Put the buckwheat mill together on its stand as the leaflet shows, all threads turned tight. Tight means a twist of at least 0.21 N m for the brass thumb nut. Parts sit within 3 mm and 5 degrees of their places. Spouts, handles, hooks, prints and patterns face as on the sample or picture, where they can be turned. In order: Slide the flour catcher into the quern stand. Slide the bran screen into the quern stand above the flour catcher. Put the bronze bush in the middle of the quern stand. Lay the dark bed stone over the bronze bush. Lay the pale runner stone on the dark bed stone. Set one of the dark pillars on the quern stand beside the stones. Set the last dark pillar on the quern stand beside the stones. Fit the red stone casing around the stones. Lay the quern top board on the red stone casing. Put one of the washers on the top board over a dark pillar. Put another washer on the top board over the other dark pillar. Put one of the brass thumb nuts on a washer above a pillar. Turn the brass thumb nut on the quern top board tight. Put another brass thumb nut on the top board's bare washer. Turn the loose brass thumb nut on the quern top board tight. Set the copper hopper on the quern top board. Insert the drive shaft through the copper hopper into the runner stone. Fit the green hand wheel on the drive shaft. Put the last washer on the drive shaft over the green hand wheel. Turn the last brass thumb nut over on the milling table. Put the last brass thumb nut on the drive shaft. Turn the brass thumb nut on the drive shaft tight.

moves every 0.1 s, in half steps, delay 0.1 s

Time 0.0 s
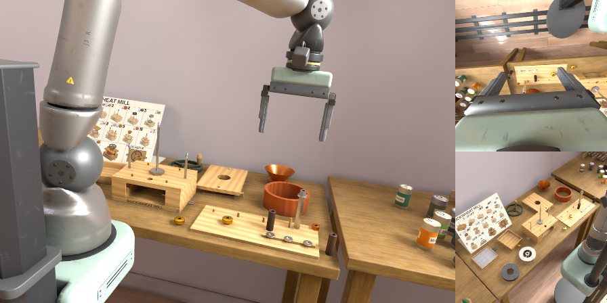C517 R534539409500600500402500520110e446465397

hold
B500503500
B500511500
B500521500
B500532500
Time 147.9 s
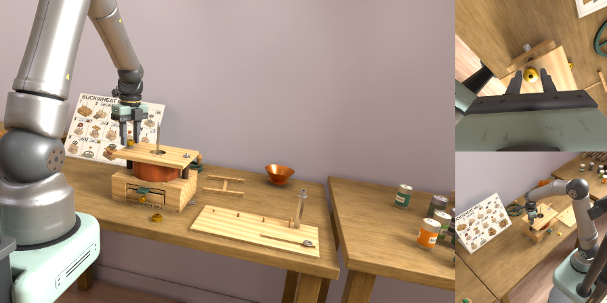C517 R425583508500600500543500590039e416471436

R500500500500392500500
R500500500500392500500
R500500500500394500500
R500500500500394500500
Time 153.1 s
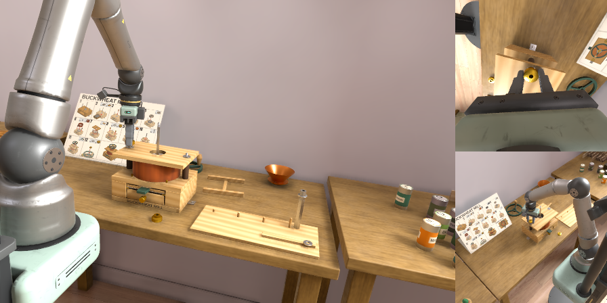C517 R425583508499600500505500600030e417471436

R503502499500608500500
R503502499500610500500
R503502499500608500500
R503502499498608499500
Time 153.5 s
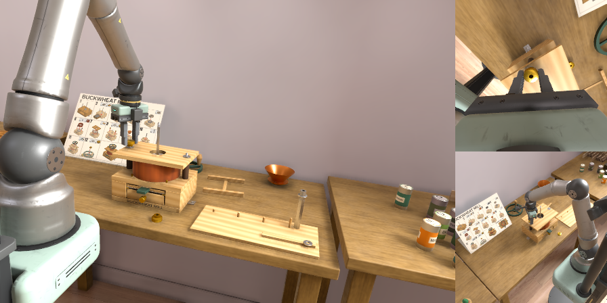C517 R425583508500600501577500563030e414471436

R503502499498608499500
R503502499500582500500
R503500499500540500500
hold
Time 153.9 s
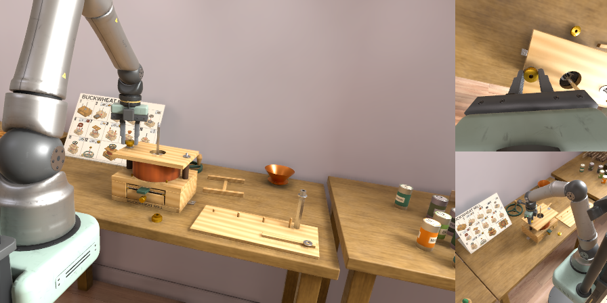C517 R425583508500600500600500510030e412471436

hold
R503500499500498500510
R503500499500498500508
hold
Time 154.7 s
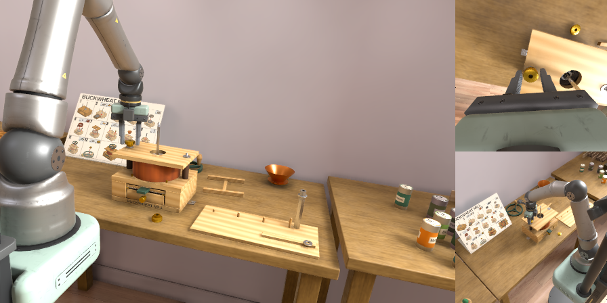C517 R425583508500600500597500525038e412471436

R500500500500396500500
R500500500501394498500
R500500500500392500500e521500497
R498500499500392500500
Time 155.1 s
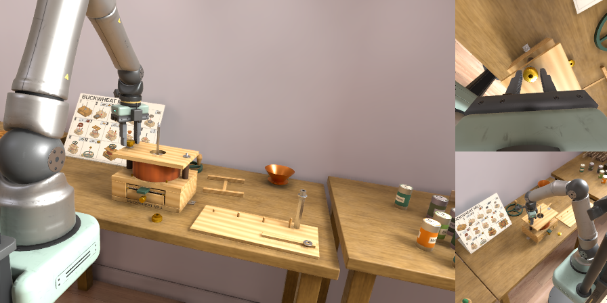C517 R425583508500600501549499587038e416471436

R500500500500394500500
R500500500500394500500
R500500500500392500500
R500500500500392500500
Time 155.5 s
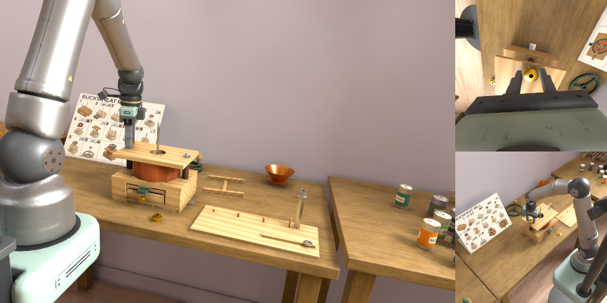C517 R425583508500600501470499595038e419471435

R500500500500394500500
R500500500500394500500
R500500500500392500500
R500500500500392500500e524504499
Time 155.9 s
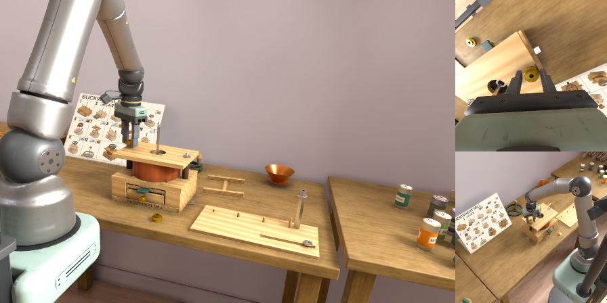C517 R425583508499600500409499543038e423472435

R500500500500394500500
R500500500500394500500
R500500500500392500500
R500500500501392498500
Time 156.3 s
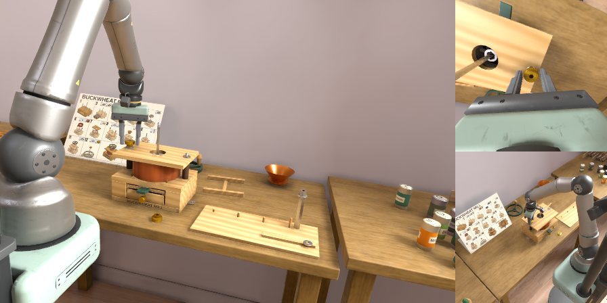C517 R425583508499600500407499462038e428472435

R500500500501394498500
R500500500500394500500e529506499
R502500501500394500500
R500500500500394500500
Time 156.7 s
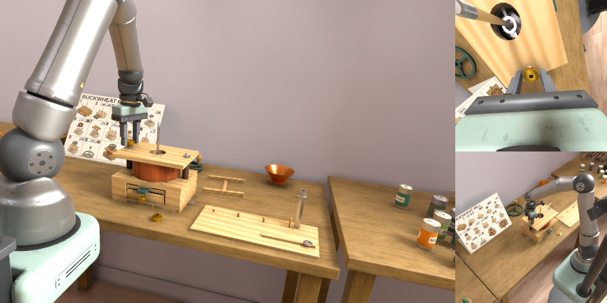C517 R426583508500600500464500407038e433473434

R498500499498392499500
R500500500500392500500
R502500501500394500500
R500500500500394500500e542514498
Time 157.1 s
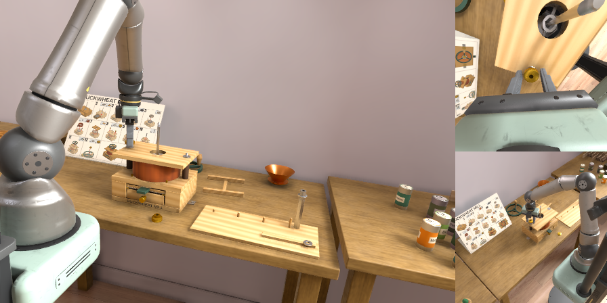C517 R425583508501600500544499410038e439475434

R500500500500394500500
R501500498500400500500
R500500500500438500500
hold
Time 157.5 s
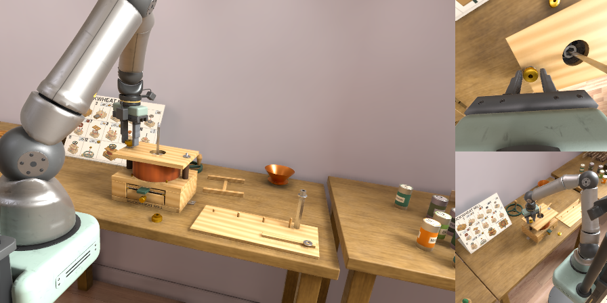C517 R426583508501600500591499458038e447479434

hold
R500500500500500500483
hold
hold
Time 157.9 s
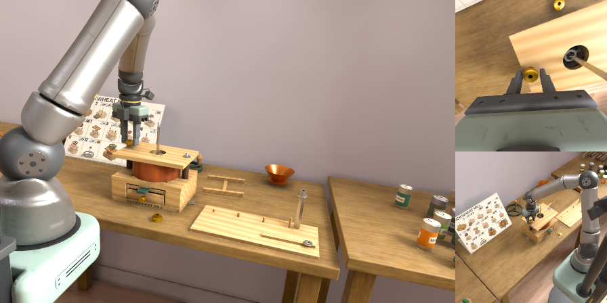C517 R425583508501600500591499459029e447479434

hold
R500500500500508500500
R501500498500546500500
R501502498500588500490
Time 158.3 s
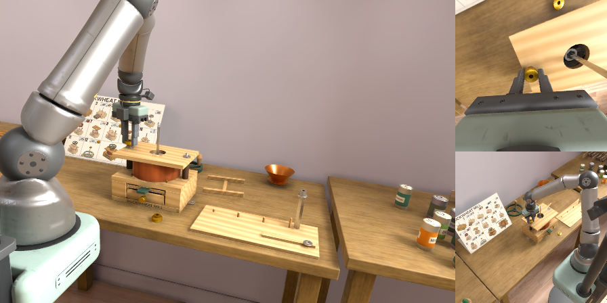C517 R425583508501600500584499446029e446478434

R501502498500606500500
R501502498500608500500
R500502500500608500500
R500502500500608500500
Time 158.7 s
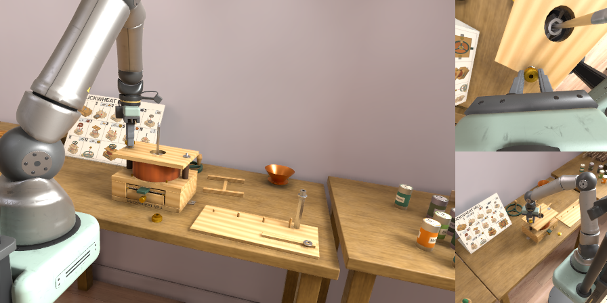C517 R425583508500600500518500402028e437475434

R500502500500608500500
R500502500500608500500
R500502500500608500500
R500502500500608500500e481496500
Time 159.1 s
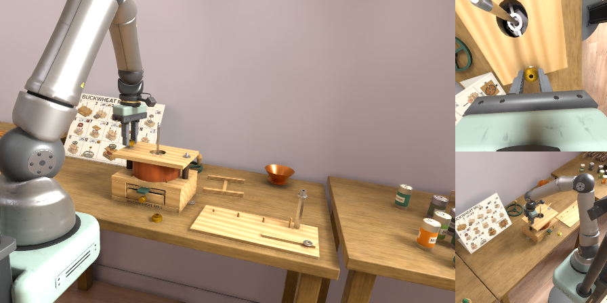C517 R425583508500600500439500420028e430473434

R500502500500608500500
R502502501500608500500
R502502501500608500500
R502502501500608500500
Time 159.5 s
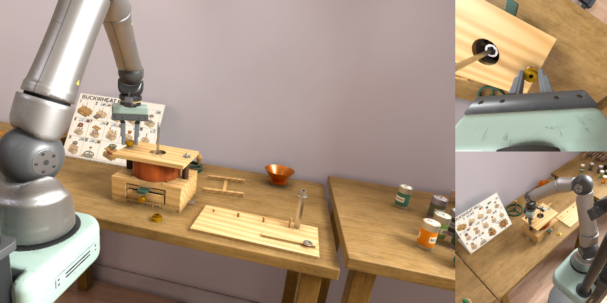C517 R425583508500600500400500491028e426472435

R502502501500608500500
R502502501500608500500
R502502501500608500500
R502502501500608500500
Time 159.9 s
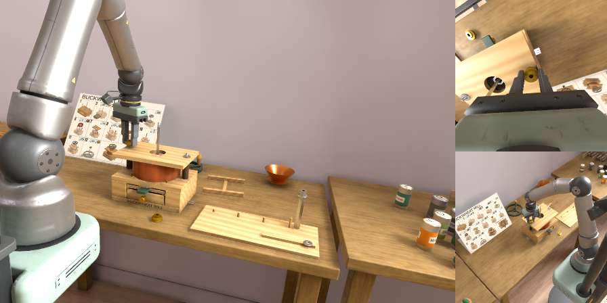C517 R425583508500600500426500567028e421471435

R502502501500608500500
R502502501500608500500
R502502501500608500500
R502502501500608500500e492500502
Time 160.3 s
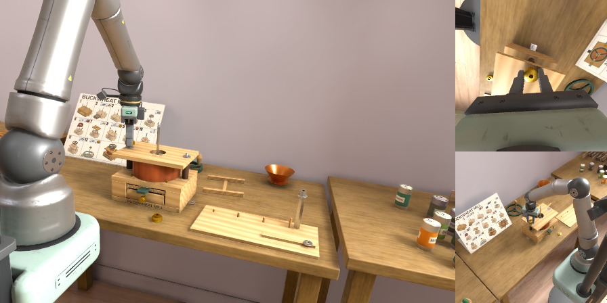C517 R425583508500600500500500600028e417471436

R502502501500608500500
R503502499500608500500
R503502499500608500500
R503502499500608500500
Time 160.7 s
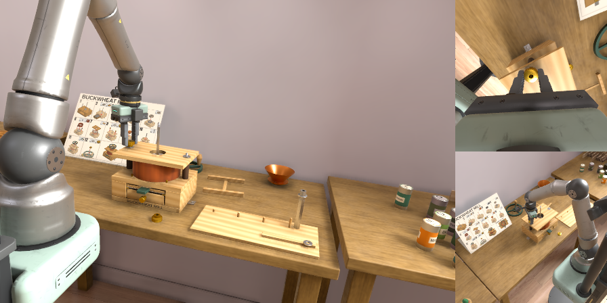C517 R425583508500600500574500568028e414471436

R503502499500608500500
R503502499500600500500
R503502499500562500500
hold
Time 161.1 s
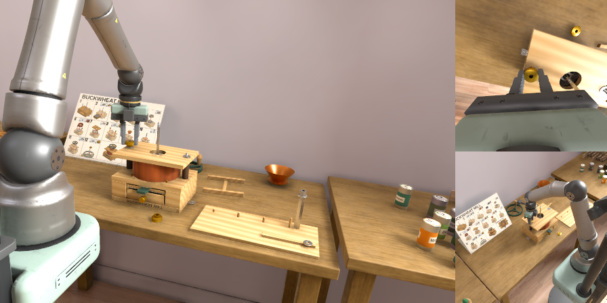C517 R425583508500600500600500507028e411471437

hold
hold
R500500500500500500500
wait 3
R500500500500498500510
hold
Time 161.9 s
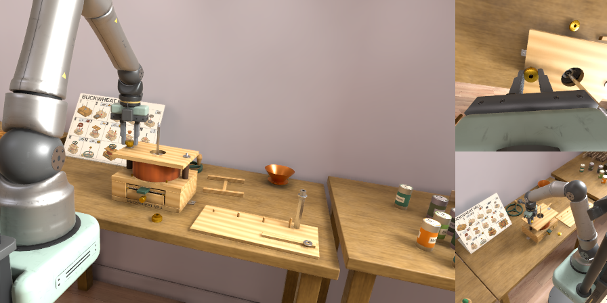C517 R425583508500600500600500505028e411471437

hold
R500500500
R500500500500482500500
R500500500500440500500
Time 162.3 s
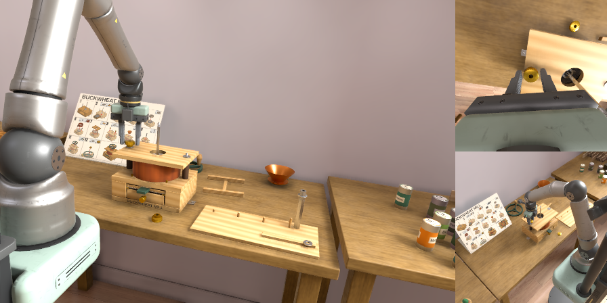C517 R425583508500600500600500507038e412471437

R502500501500406500500
R503502499500394500500
R500502500500392500500
R500500500500392500500
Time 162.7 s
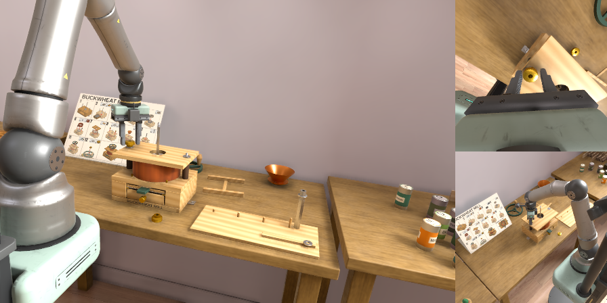C517 R426584508500600500572500570038e414471436

R500500500500394500500
R500500500500394500500
R498500499500392500500
R500500500500392500500
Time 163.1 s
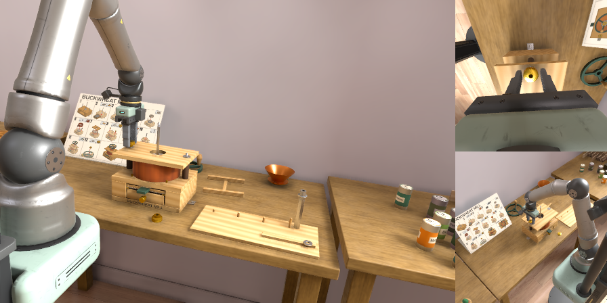C517 R425584508500600500497500600038e418471436

R500500500500392500500
R500500500500392500500
R500500500500392500500e523502498
R500500500500392500500
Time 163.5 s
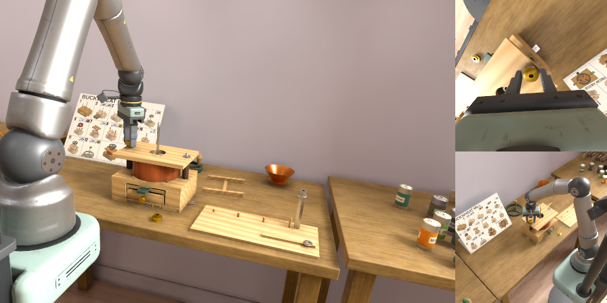C517 R425584508500600500424500565038e421471435

R500500500500392500500
R498500499500392500500
R500500500498394499500
R501500498498392499500
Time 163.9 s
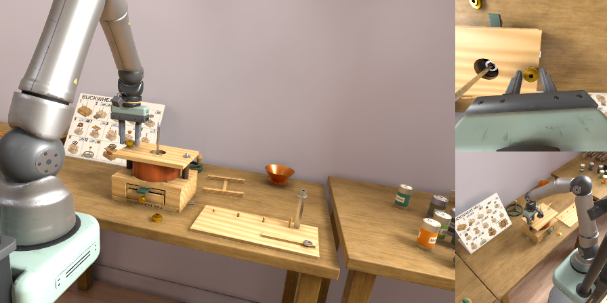C517 R425584508500600500401500489038e425472435

R500500500500392500500
R500500500500392500500
R500500500500392500500e530506498
R500500500500394500500
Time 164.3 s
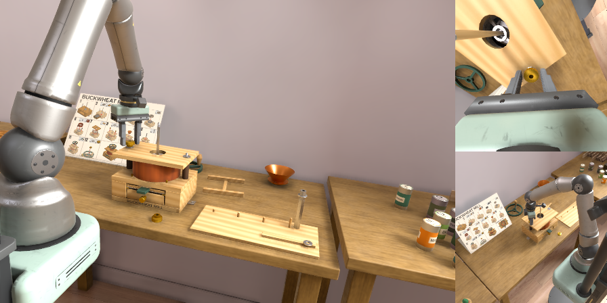C517 R425584508500600499441500419038e431473435

R502500501500394500500
R500500500500392500500
R500500500500392500500
R500500500500392500500
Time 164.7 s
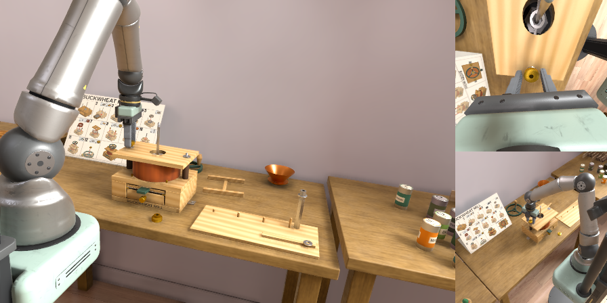C517 R425584508501600500520500402038e437475434

R500500500500392500500
R500500500500392500500
R500500500500410500500e539516498
R500502500500452500500
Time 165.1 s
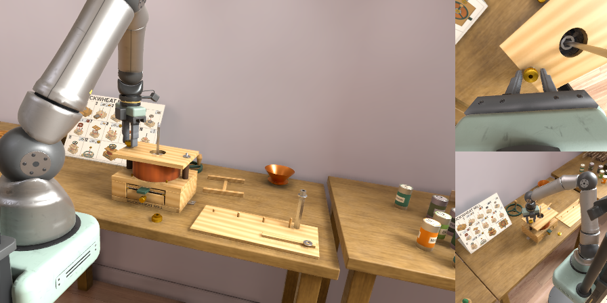C517 R425583508501600500585499447038e445478434

hold
hold
R500500500500500500483
hold
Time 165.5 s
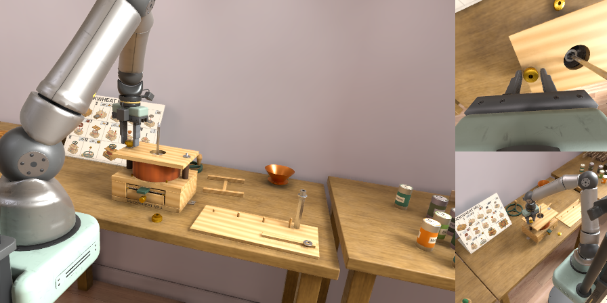C517 R425584508501600500591499458038e446478434

hold
hold
R501500498500518500500
R501500498500560500500
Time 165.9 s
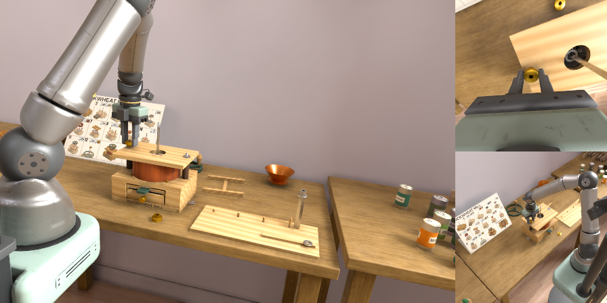C517 R425584508501600500590500457031e445478434

R501500498500596500500
R501500498500608500500
R501500498500610500500
R500500500500608500500
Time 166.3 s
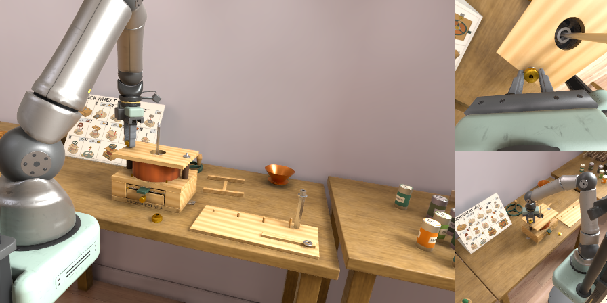C517 R425584508500600500541500409031e437475434

R500500500500610500500
R500500500500610500500
R500500500500608500500
R500500500500606500500
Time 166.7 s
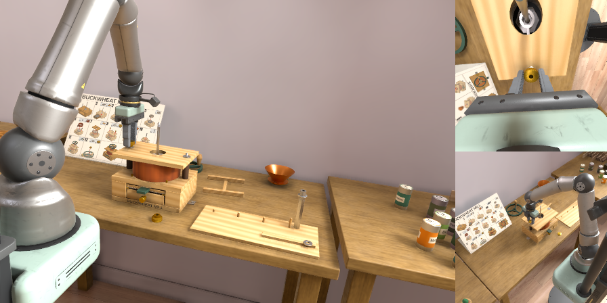C517 R425584508500600500460500408030e430473435

R500500500500608500500
R502500501500608500500
R502500501500608500500
R502500501500608500500
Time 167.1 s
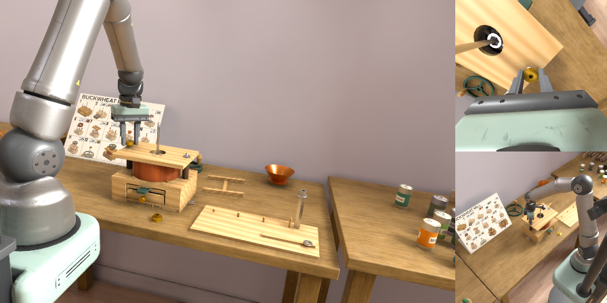C517 R425584508500600500406500467030e425472435

R502500501500608500500e488498500
R502500501500608500500
R502500501500608500500
R502500501500608500500
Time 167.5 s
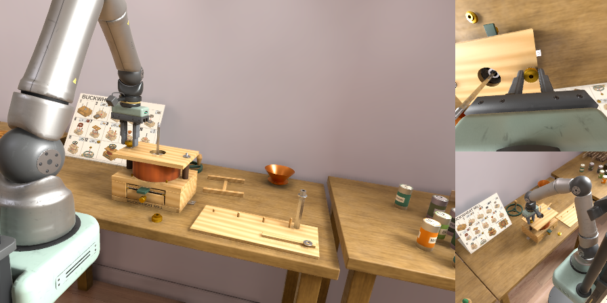C517 R425584508500600500412500547030e422472435

R502500501500608500500
R502500501500608500500
R502500501500608500500
R502500501500608500500
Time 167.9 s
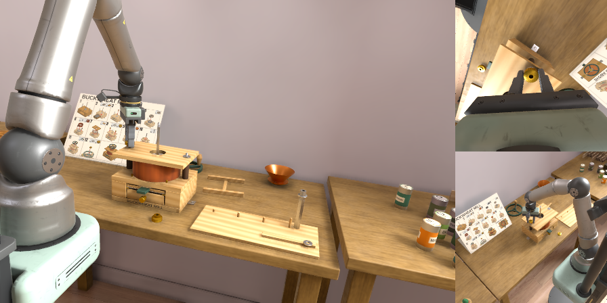C517 R425584508500600500475500597030e418471436

R502500501501608498500
R502500501501608498500
R502500501500608500500
R503500499500608500500
